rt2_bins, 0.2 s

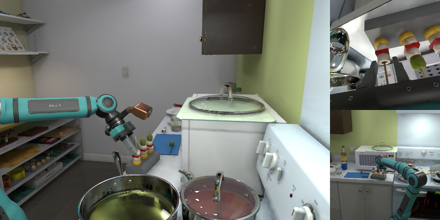R 475 135 105, 59 -19 -79, 31 95 0, 35. Base. Camera 642 -783 491, -5 97 -23, 100 5 -2

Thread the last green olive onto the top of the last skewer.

0 128 128 150 128 128 128 173 128 128 128
